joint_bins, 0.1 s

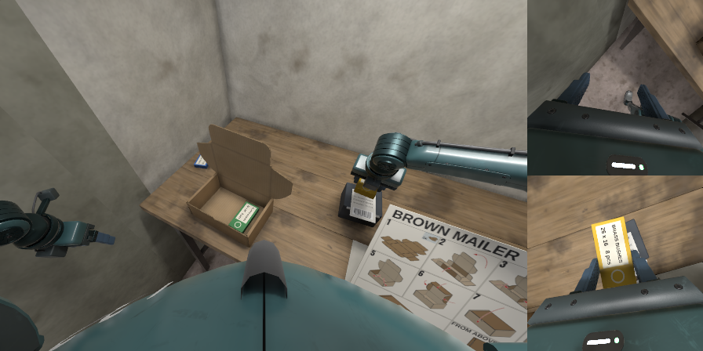R joints 81 57 -101 109 53 -75 93, 490 -311 170, 35 -25 -90, -53 -85 3, 55. L joints 14 98 -52 118 65 -40 40, 330 453 123, 27 2 -96, 7 -100 -1, 85. Torso joints 503. Base. Head 0 48. Camera 108 0 630, 67 0 -74, 0 -100 0

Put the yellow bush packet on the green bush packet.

126 121 130 137 127 118 140 103 128 128 128 128 128 128 128 198 128 128 128 128 128 128
